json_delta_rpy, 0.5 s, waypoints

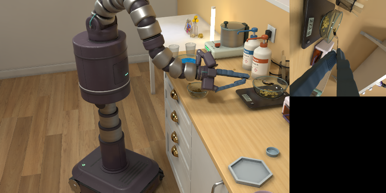R 815 15 134, 85 51 -14, -20 56 81, 3. Camera 1255 -1300 831, -52 69 -50, 82 57 -5

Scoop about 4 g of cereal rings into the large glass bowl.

{"arm": {"position": {"x": 17.0, "y": 10.1, "z": 20.5}, "rotation": {"roll": -41.6, "pitch": -17.5, "yaw": 30.2}, "grip": 0.00}}
